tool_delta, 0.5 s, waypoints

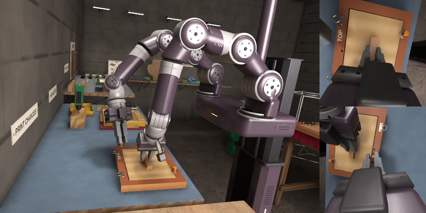R -110 328 802, 26 89 -38, -82 0 -57, 13. L -15 389 809, -14 85 50, 97 0 26, 19. Base. Camera 1310, 2 22 97, 100 -10 0

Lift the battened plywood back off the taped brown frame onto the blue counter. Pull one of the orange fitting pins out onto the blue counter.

R428489462500456501487 L497502506500500500481
